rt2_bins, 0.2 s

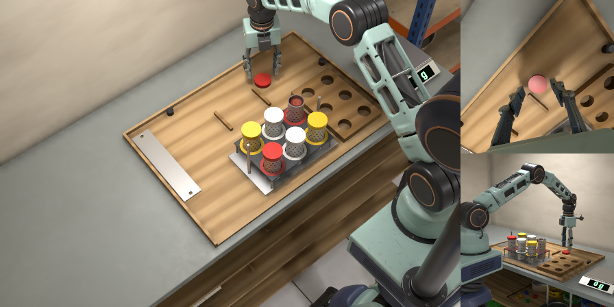R 664 -68 60, -1 0 -100, -51 -86 0, 65. Base. Camera -191 656 1286, 46 -32 -83, -62 -78 -5

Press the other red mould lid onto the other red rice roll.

0 128 128 128 128 128 128 135 128 128 128
